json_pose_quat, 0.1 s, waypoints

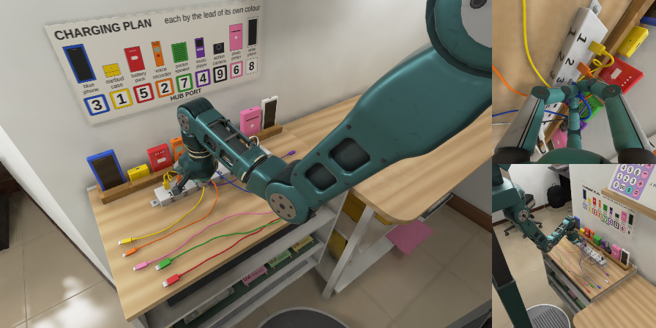R 541 110 68, 58 3 -81, 81 -2 58, 4, tips 0 -1 146, 12 7 151, -14 8 151. Base. Camera 10 283 592, 61 -42 -67, -55 -83 1
{"arm": {"position": [0.541, 0.110, 0.068], "rotation": [0.204, 0.675, 0.672, 0.227], "gripper": 0.004, "thumb": [0.000, -0.001, 0.146], "index": [0.012, 0.007, 0.151], "middle": [-0.014, 0.008, 0.151]}, "base": [0.000, 0.000, 0.000]}

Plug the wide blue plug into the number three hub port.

{"arm": {"position": [0.552, 0.104, 0.068], "rotation": [0.204, 0.676, 0.671, 0.227], "gripper": 0.018, "thumb": [0.000, 0.012, 0.137], "index": [-0.018, -0.010, 0.127], "middle": [0.017, -0.010, 0.127]}}
